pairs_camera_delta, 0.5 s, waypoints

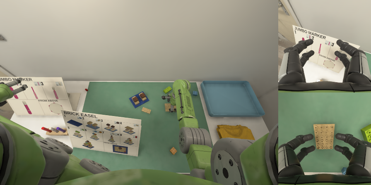R 235 94 910, 0 50 87, -3 -87 50, 53, tips 18 -35 135, 18 34 135, -18 35 135, -18 -35 135. L -620 -35 616, -28 -38 88, 94 -29 17, 62, tips 18 39 147, 18 -39 147, -18 -39 147, -18 39 147. Base. Head 0 60. Camera 873, 0 -50 -87

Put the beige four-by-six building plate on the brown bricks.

R: position x=-1 y=+17 z=+27 rotation rx=+0.5 ry=-0.1 rz=+0.6 grip=+1 thumb thumb_x=+0 thumb_y=+0 thumb_z=+0 index index_x=+0 index_y=+0 index_z=+0 middle middle_x=+0 middle_y=+0 middle_z=+0 ring ring_x=+0 ring_y=+0 ring_z=+0 | L: position x=+0 y=+0 z=+0 rotation rx=-0.1 ry=+0.0 rz=+0.0 grip=+1 thumb thumb_x=+0 thumb_y=+0 thumb_z=+0 index index_x=+0 index_y=+0 index_z=+0 middle middle_x=+0 middle_y=+0 middle_z=+0 ring ring_x=+0 ring_y=+0 ring_z=+0 | base forward=+0 left=+0 turn_left=+0.0
